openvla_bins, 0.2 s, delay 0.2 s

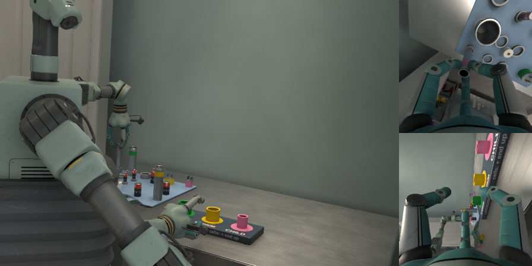R -18 221 1314, 45 -10 89, -51 78 35, 61, tips 0 -39 146, 33 19 146, -33 19 146. L -344 53 2006, -6 96 29, 47 28 -84, 15, tips 0 15 146, 14 -8 146, -14 -8 146. Base. Camera 520, 8 -98 -16

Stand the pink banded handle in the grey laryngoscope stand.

128 128 128 128 128 128 110 128 128 128 128 128 128 128 128 128 138 95 113 128 128 128 1 128 128 128 128 128 128 128 128 128 128 128 128
